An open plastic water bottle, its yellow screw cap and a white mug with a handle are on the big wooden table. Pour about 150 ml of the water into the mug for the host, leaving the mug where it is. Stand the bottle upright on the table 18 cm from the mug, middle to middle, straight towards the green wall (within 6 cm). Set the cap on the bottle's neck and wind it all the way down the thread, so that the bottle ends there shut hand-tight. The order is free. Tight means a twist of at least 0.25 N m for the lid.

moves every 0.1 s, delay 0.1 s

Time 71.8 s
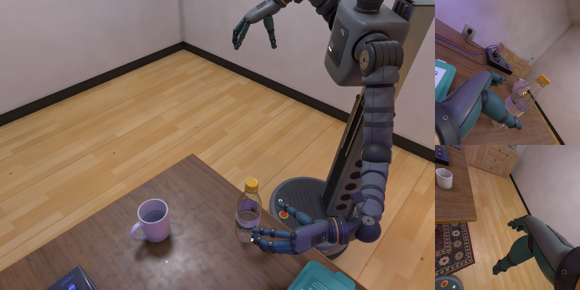C542 R531605482500600500400500498096t515488623i521606624m504606625r487607622l472604602e555561548 L534662361423520560563509578096t515512623i521396625m504394625r487393622l472397603e614656407

hold
hold
hold
hold
hold
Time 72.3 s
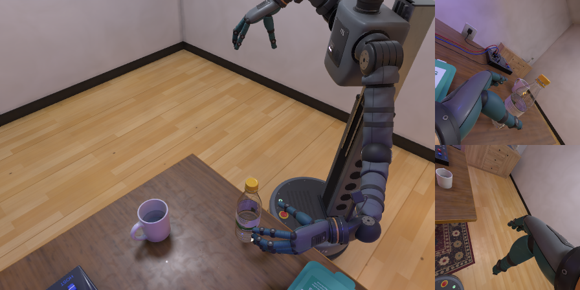C542 R531605482500600500400500498096t515488623i521606624m504606625r487607622l472604602e555561548 L534662361423521560563509578096t515512623i521396625m504394625r487393622l472397603e614656407

hold
hold
hold
hold
hold
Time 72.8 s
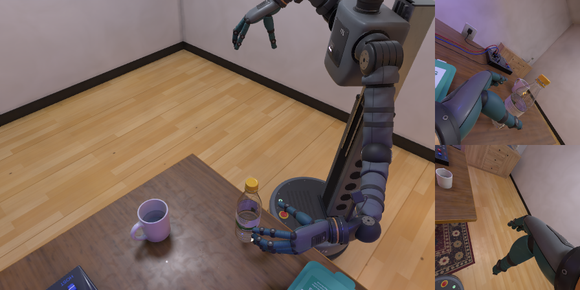C542 R531605482500600500400500498096t515488623i521606624m504606625r487607622l472604602e555561548 L534662361423521560563509578096t515512623i521396625m504394625r487393622l472397603e614656407

hold
hold
hold
hold
hold
